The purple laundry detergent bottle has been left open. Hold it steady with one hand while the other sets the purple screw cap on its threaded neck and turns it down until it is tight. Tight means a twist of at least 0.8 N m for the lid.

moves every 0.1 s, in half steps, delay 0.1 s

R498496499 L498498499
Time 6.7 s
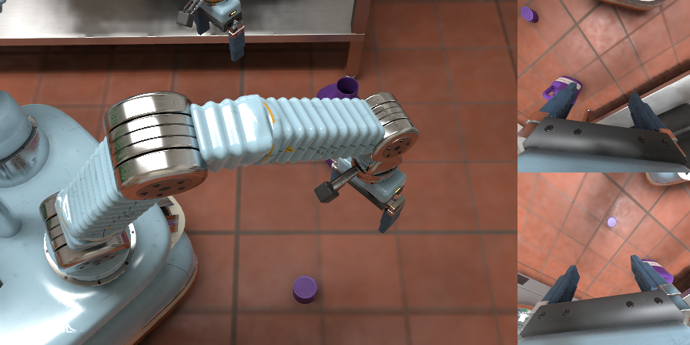C560 R537722360500600500430500571094e469631333 L474729459500600500430500571094e402638443

R498502499 L498502499
R498516499e502520501 L500516500e502520501
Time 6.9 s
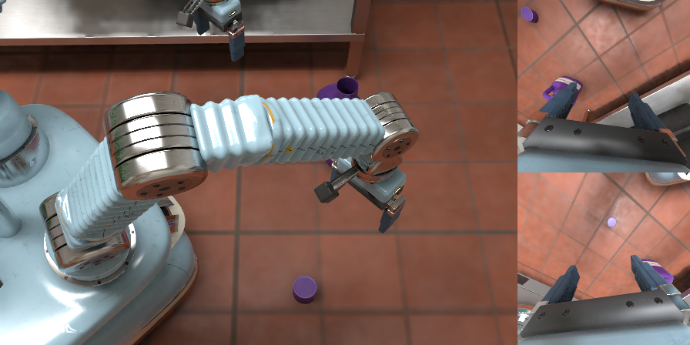C560 R537722360500600500430500571094e469631333 L474729459500600500430500571094e402638443

R500534500e502538501 L499534502e502538501
R500548500e502550501 L497548501e502550501
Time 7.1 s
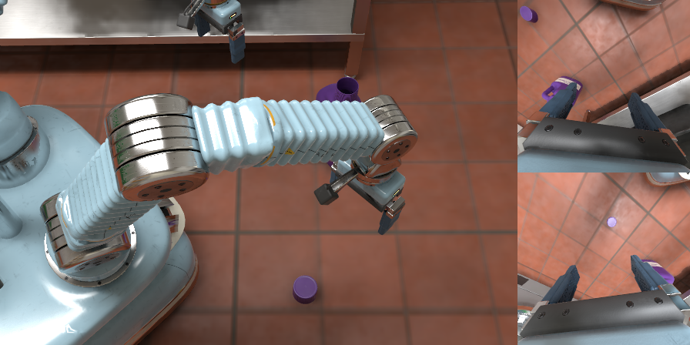C560 R537726359500600500430500571094e469634333 L474733459500600500430500571094e402641444

R500550500e504550501 L498552499e504550501
R497548501e504548501 L498548499e504548501
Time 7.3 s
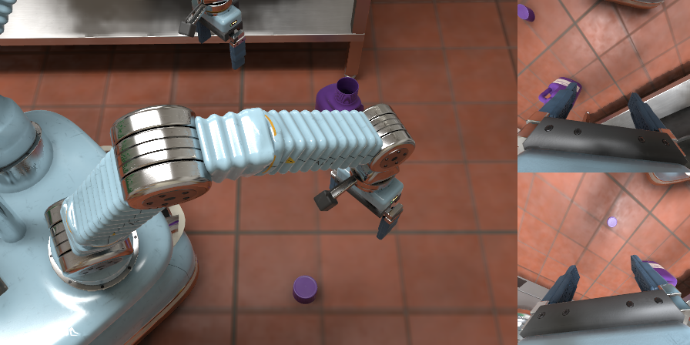C560 R537731359500600500430500571094e469639333 L474738459500600500430500571094e402646444

R497536501e500544500 L500538500e500546500
R498518499e496532501 L500518500e496532499
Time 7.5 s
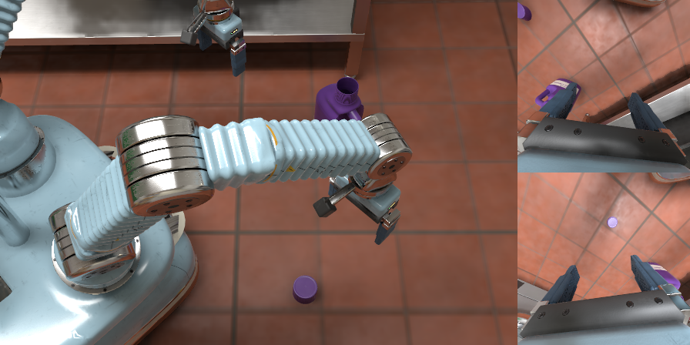C560 R537735360500600500430500571094e469642333 L474742459500600500430500571094e403648444

hold
hold
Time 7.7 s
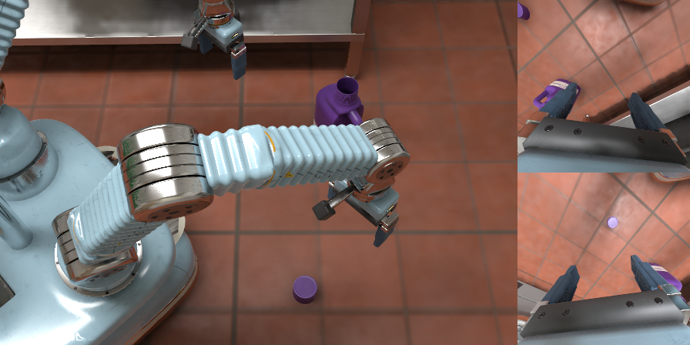C560 R537736359500600500430500571094e468646333 L474743459500600500430500571094e402652443

hold
hold
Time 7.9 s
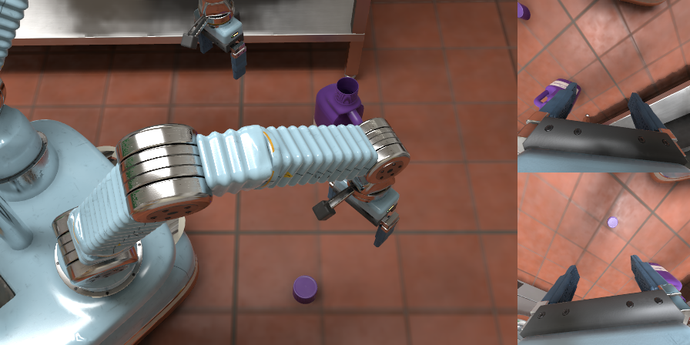C560 R537736359500600500430500571094e468645333 L474743459500600500430500571094e402652443

hold
hold
Le493506525
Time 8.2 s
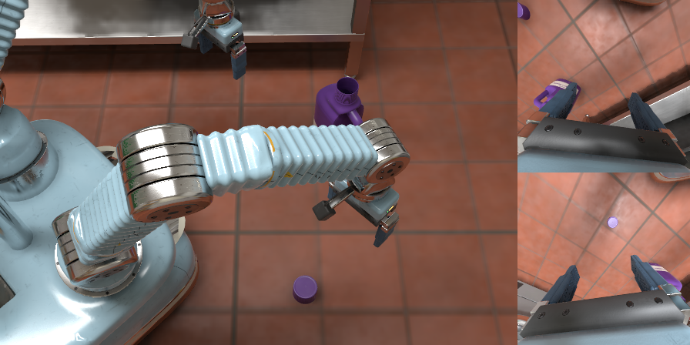C560 R537736359500600500430500571094e469645333 L474743459500600500430500571094e402652443

L498498499e489512543
Le486516550
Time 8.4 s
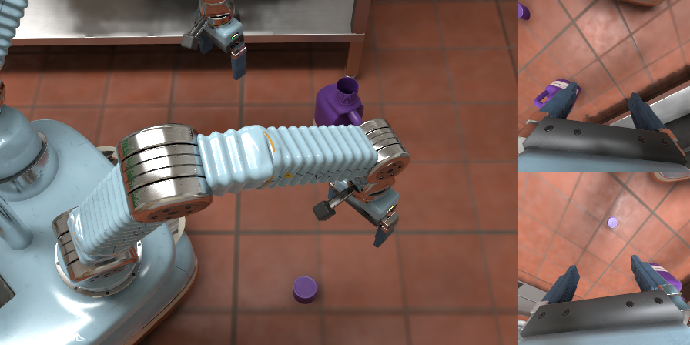C560 R537736359500600500430500571094e469645333 L474744459500600500430500571094e402653445

Le489518549
Le489520549
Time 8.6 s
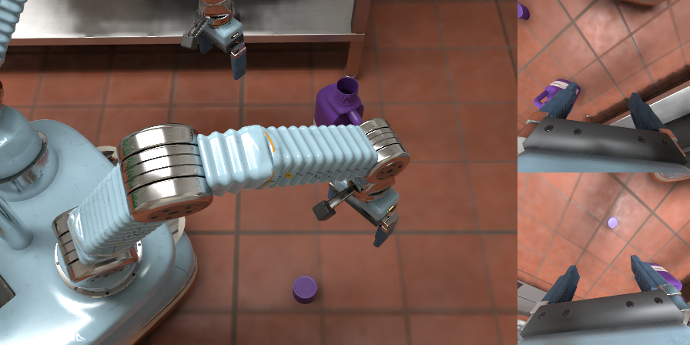C560 R537736359500600500430500571094e469646333 L474744459500600500430500571094e400654450

Le491522548
Le491526548
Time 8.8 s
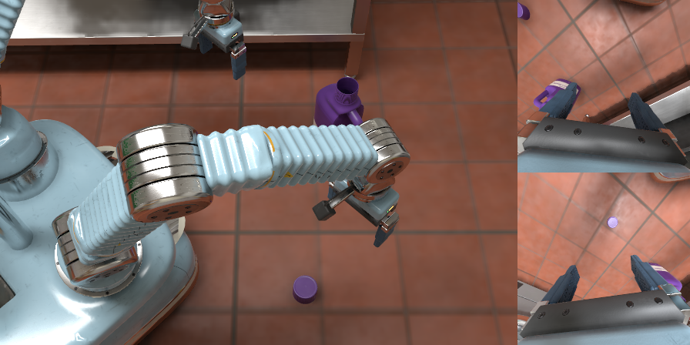C560 R537736359500600500430500571094e469646333 L474744459500600500430500571094e399657457

R496504501500496500494 L505502498501500496461e497524539
R491522501500486500500 L520512490508502490500e505516517
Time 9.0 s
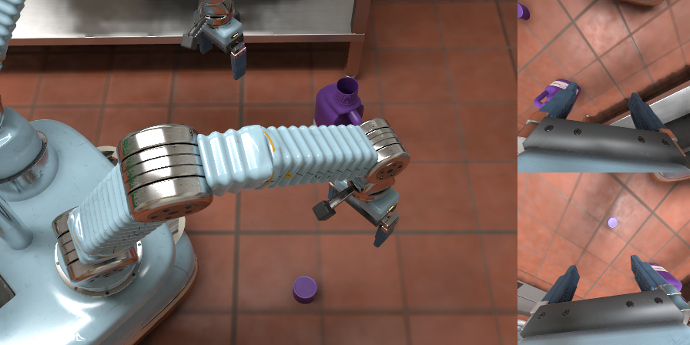C560 R537736359500600500430500571094e469645333 L474744459500600500430500571093e398658459

R482546502500474500500 L541524481512504483500
R476570502500466500500 L559538470519506477500
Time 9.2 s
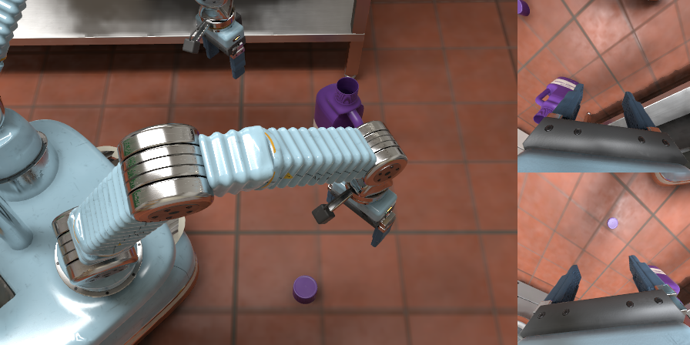C560 R536741360500600500424500565088e469646333 L478746457505600505431500572057e400660461

R470584502501462498500 L572546466520506473500
R468592501501460498500 L577550462521506471500
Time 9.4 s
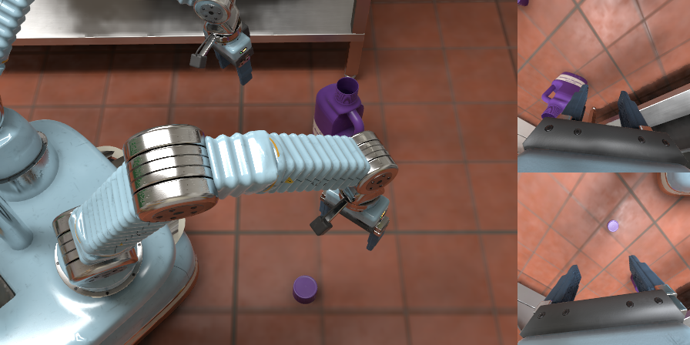C560 R534747360500600500418500558088e470646333 L483750455512599510432501573055e401660459

R467592503500458500500 L577548462521506471500
R468592501500458500500 L578548460523506472500
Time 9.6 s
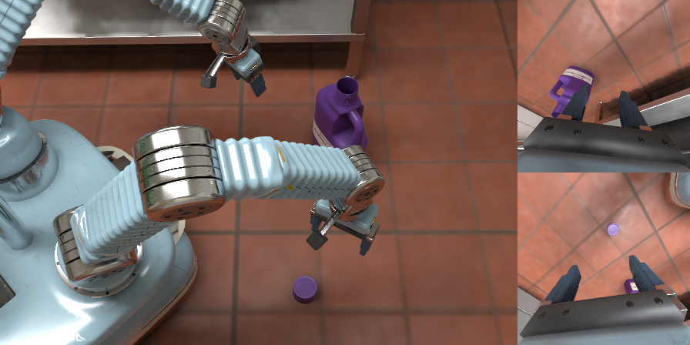C560 R531757360500600500411500546088e472648334 L491755451521597516434502575055e406662455

R470590502500460500500 L577546462523506472500
R470592502500460500500 L580546461523506470500
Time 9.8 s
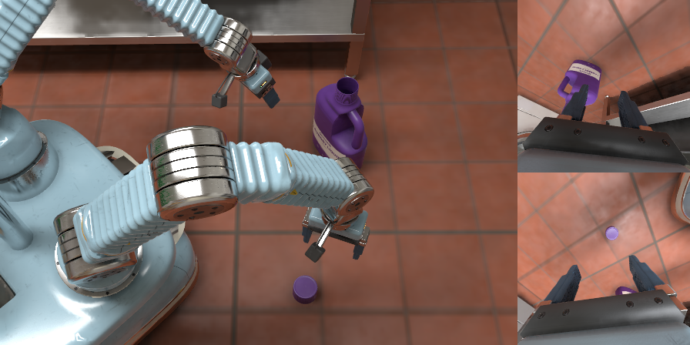C560 R528766360500600500405500532088e476650335 L498760447529593523435502576055e412664450

R473592503501460498500 L577546462522506469500e560534422
R474594501501460498500 L578546460521506471500
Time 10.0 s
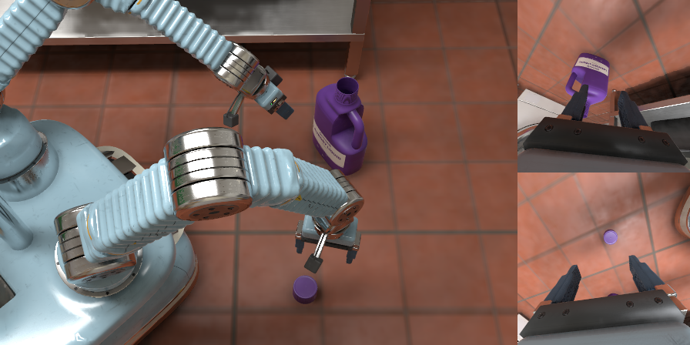C560 R525776361499600500402499519088e480653336 L506765443539588529437502578055e418666442

R477594500500458500500 L579546462523506472500
R478594501500458500500 L580546467523506470500
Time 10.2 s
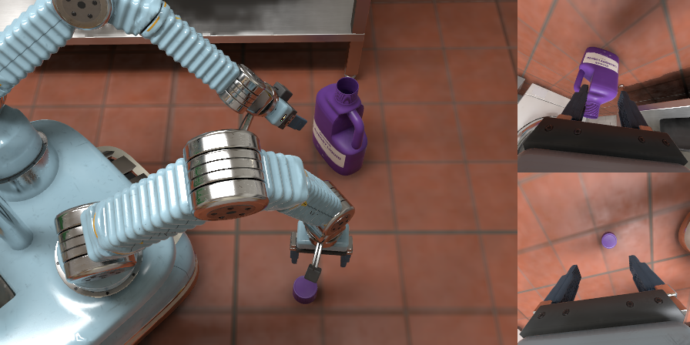C560 R522786361500600500400500505088e485657338 L514770440547582533439503579055e424670435

R480594501500460500500 L580548473523508470500
R482596502501460498500 L578552483523508470500
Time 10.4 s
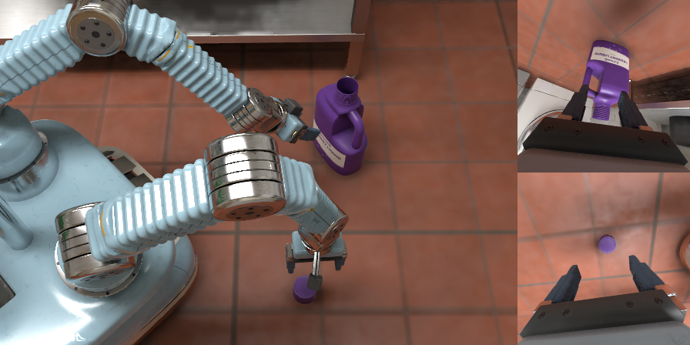C560 R520798361499600500401499487088e493665342 L523776436557572539441502581055e432680422

R489590500501460498500 L575550493523506470500
R491580501501460498500 L566546505522506469500
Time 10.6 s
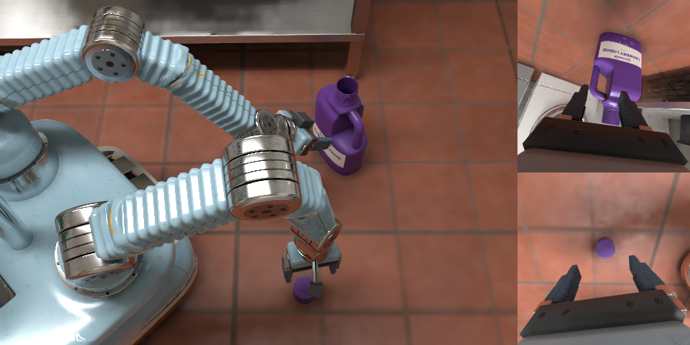C560 R519805361500600500403500477088e496669344 L529781435562566542443501582055e434684418

R494566500500462500500 L555536511521506471500
R497552501498466499500 L542526513519506475500
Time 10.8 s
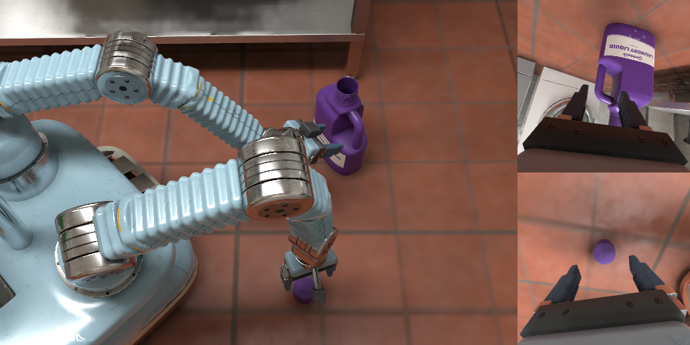C560 R518815361499600500408500461088e502678349 L537787436570555546445501583055e439697413

R500536500499476497500 L528516510515504482500
R500516500501488498500 L514506507
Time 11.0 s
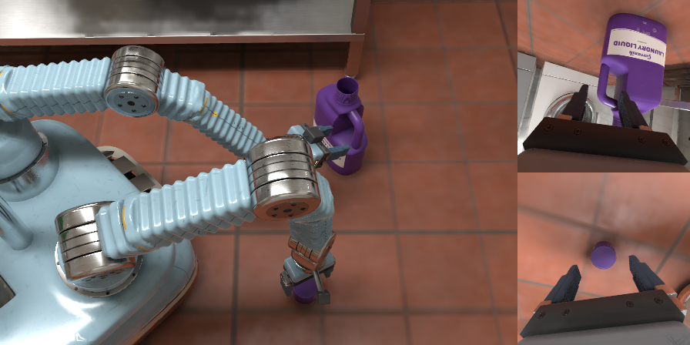C560 R518819361500600500412500452088e504682352 L540789437574548548446500584055e440703412

L505496504502502494500
R500496500500500500500
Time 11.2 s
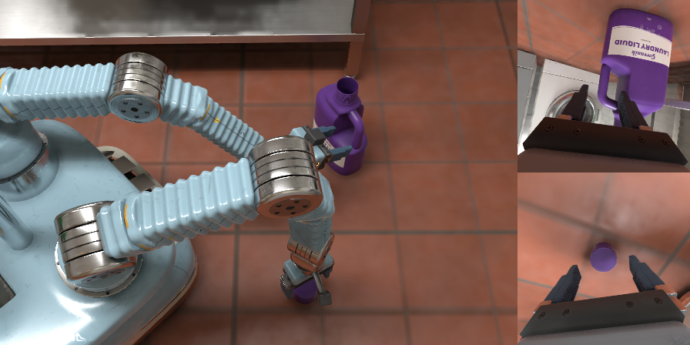C560 R518820361500600500413500451088e504682352 L540789437575546548446500584055e440705412

L499496502
hold
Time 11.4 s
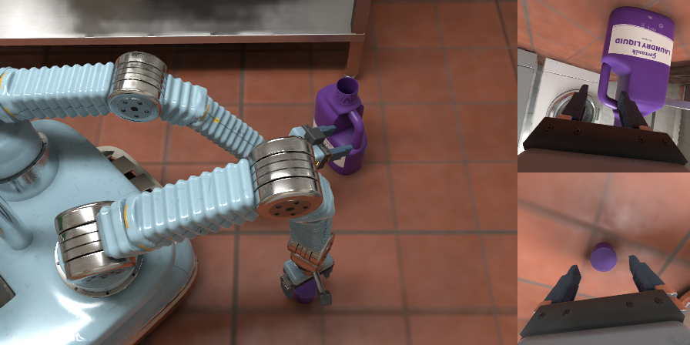C560 R518820361500600500413500451088e504682352 L540789437575546547447500585055e440704412

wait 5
R500494500
hold
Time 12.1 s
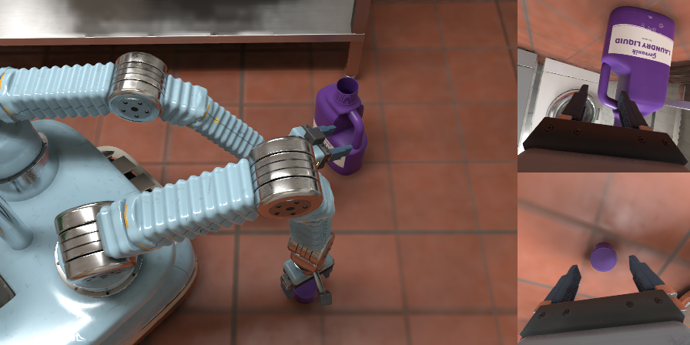C560 R518820361500600500413500451088e504682352 L540789437575545547447500585055e440705412

R500494500
hold
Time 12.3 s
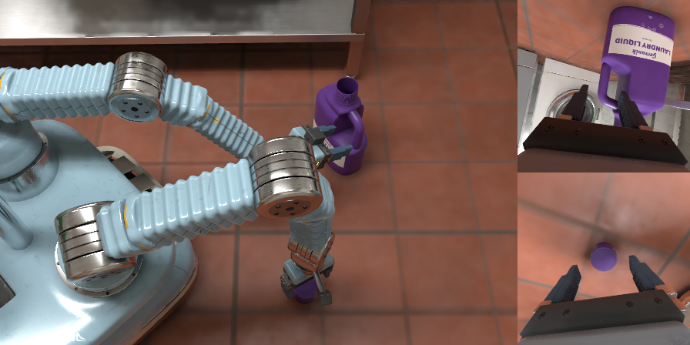C560 R518820361500600500413500451088e504682352 L540789437575545547447500585055e440705412

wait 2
R500516500500500500486 L516504510500498500485
R500534500 L532512522
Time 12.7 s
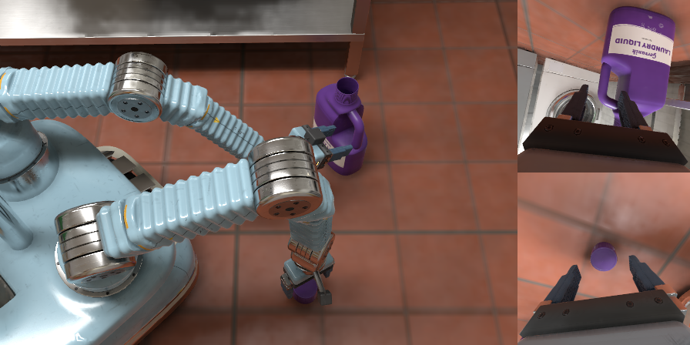C560 R518820361500600500413500451088e504682351 L540789437575545547447500585055e440705412

R498548499 L544522531500498500500
R499546502 L548522532
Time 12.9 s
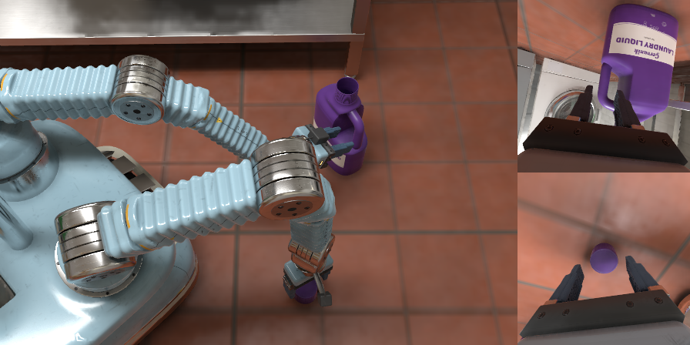C560 R518824361499600500413499451074e506687354 L544791440575546548446500584040e442712414

R500542500 L547524529
R502534501 L540520525
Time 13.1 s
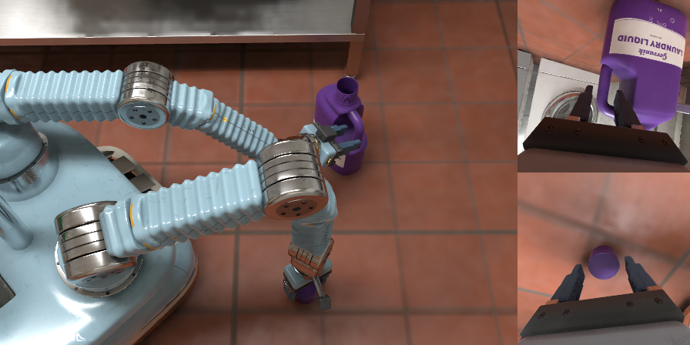C560 R518828361499600500413499451074e507690355 L548793442574546549445500584040e442716415

R500524500 L529514519
R500514500 L519508513
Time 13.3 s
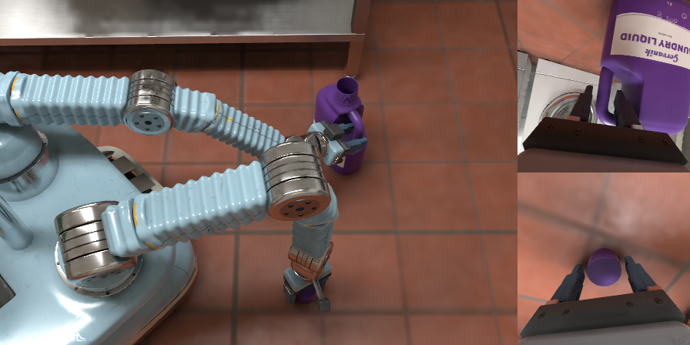C560 R518833361499600500413499451074e508695357 L553796445574546549445500584040e442727418

R500504500 L510502508
hold
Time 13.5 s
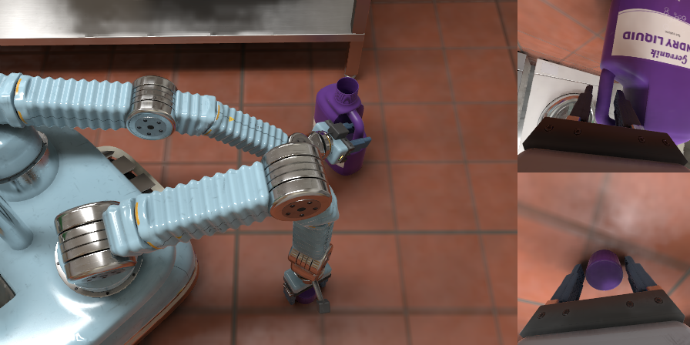C560 R518834361500600500413500451074e508695358 L554797446574546549445500584040e441730418

hold
R500496500501500498460 L498496499500500500460
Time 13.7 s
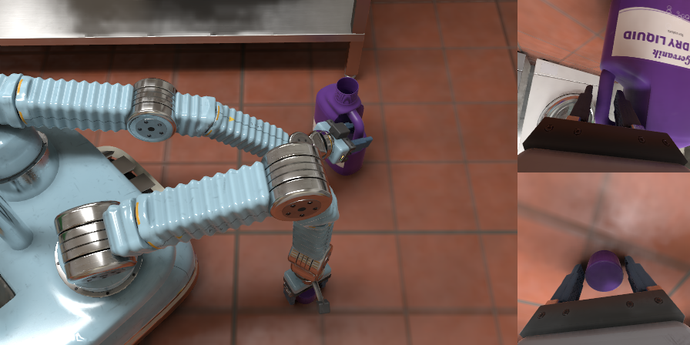C560 R518834361500600500413500451074e508696358 L555797447575546548445500584040e441731419

R500496500501500498460
R500496500500500500460
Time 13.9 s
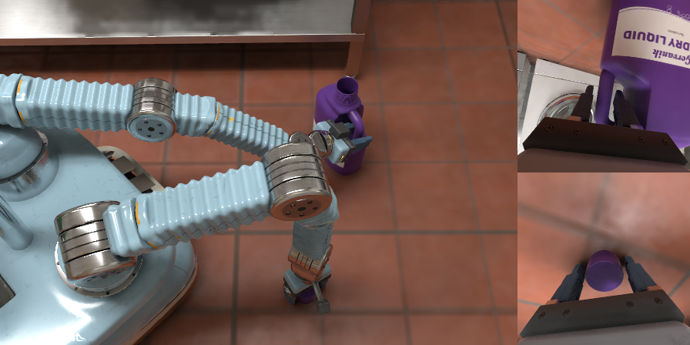C560 R518834361500600500413500451066e508696358 L555797447574546549445500584027e441731419

R499496502500500500460
R499498502500500500490
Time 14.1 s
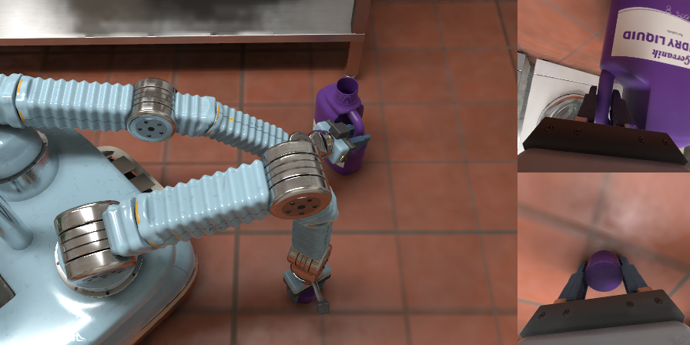C560 R518834361500600500413500451057e508696358 L555797447574546549445500584027e441731419

R498498499500500500490
R500498500500500500490
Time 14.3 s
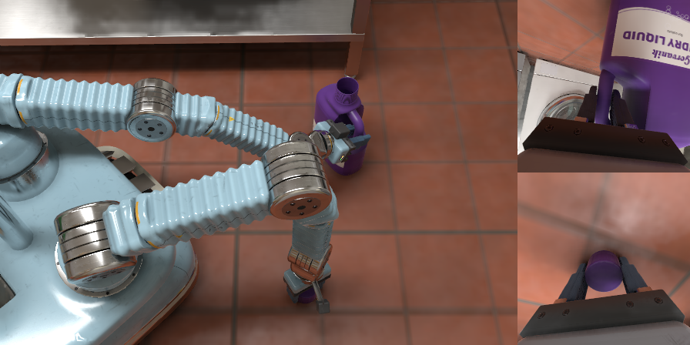C560 R518834361500600500413500451057e508696358 L555797447574546549445500584026e441731419

hold
hold
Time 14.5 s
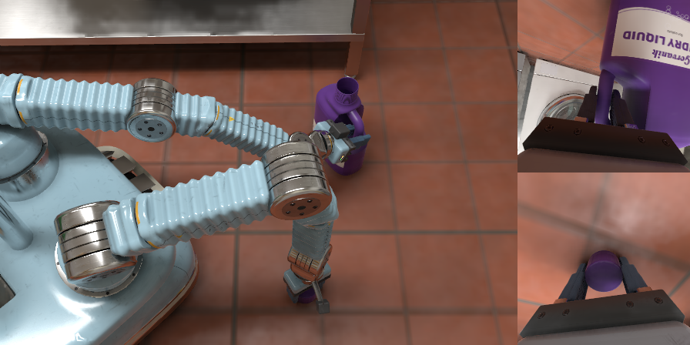C560 R518834361500600500413500451057e508696358 L555797447574546549445500584026e441731419

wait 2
R500472500500492500500
R500442500500482500500
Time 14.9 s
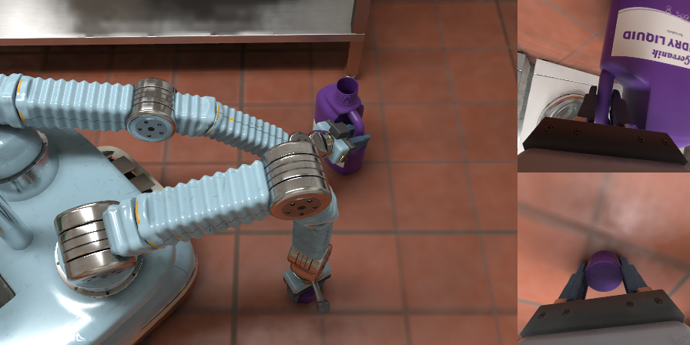C560 R518834361500600500413500451057e508694358 L555797447574546549445500584026e441731419

R500406500500476500500
R498386499500472500500
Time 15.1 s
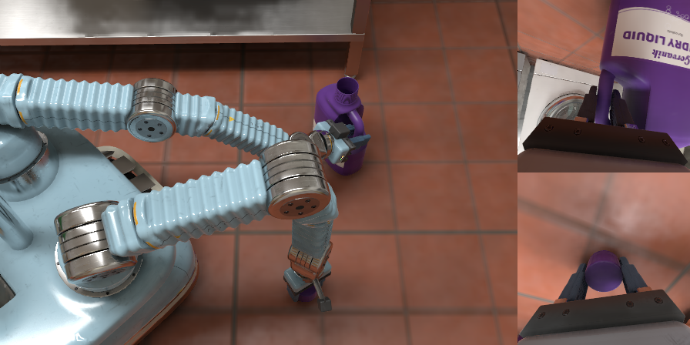C560 R518827361500600500417500445057e506687354 L555797447574546549445500584026e441731419

R498374499500470500500
R498374499500468500500
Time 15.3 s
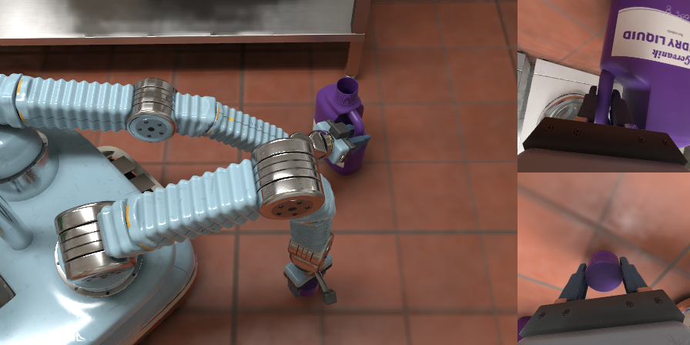C560 R518819361500600500421500439057e504682351 L555797447574546549445500584026e441731419

R501374503499468502500
R500376511499470502500
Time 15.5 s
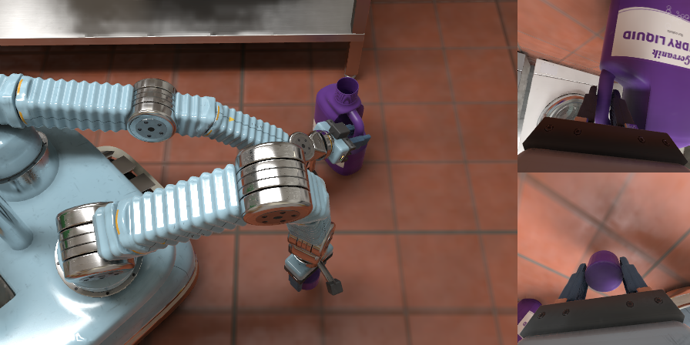C560 R518807361501600500428501431057e498672343 L555797447574546549445500584026e441731419

R503380529499470502500
R508386550500470500500
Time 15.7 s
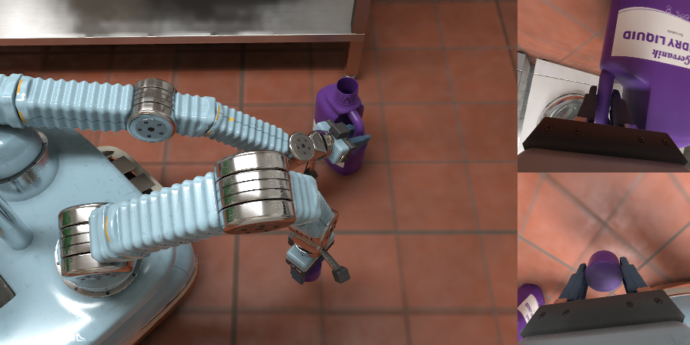C560 R518792362500600500437500422057e489661334 L555797447574546549445500584026e441731419

R511400572500468500500
R513412588500468500500
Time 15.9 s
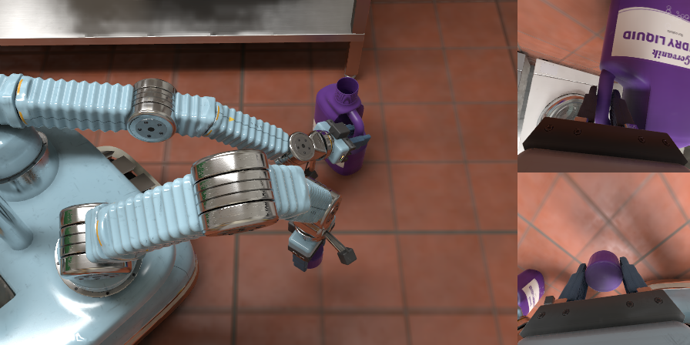C560 R519781368501600500446500416057e485657334 L555797447574546549445500584026e441731419

R516422599499468502500 L498496499
R516428603501470503500
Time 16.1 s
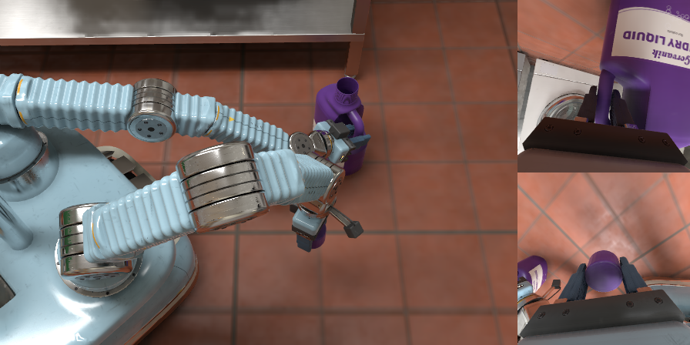C560 R521773377501600500455500410057e484656336 L555797447574546549445500584026e441731419

R516436610502470501500
R516444610501470498500
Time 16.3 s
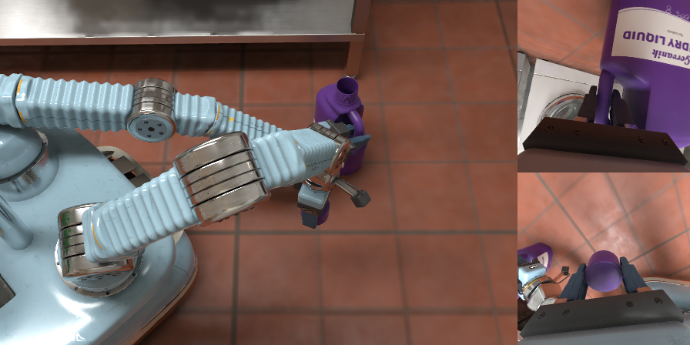C560 R522768384500600499463499407057e484656338 L555797447574546549445500584026e441731419

R517452614501470498500
R518460617500468500500
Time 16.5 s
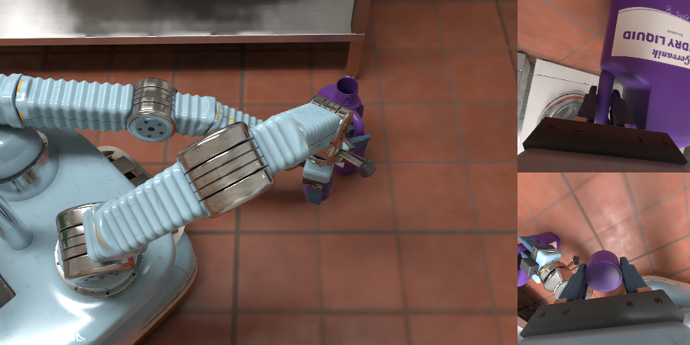C560 R524763395500600500472500404057e486657342 L555797447574546549445500584026e441731419

R519472619500468500500
R520482622501470498500
